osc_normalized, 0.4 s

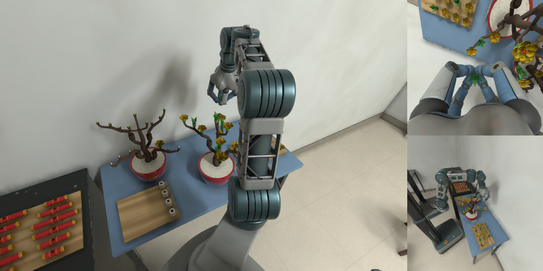R 433 -431 333, 22 -11 -97, 67 74 7, 7, tips 0 -13 157, 13 0 157, 0 13 157, -15 0 156. Base. Head -45 44. Camera -2 105 789, 51 -51 -69, -71 -71 0

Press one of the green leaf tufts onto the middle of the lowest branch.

[0.144, 0.538, 0.135, 0.025, -0.006, 0.137, 1.00, 0.000, 0.000, 0.000, 0.000, 0.000, 0.000, 0.000, 0.000, 0.000, 0.000, 0.000, 0.000, 0.000, 0.000, 0.000, 0.000, 0.000]
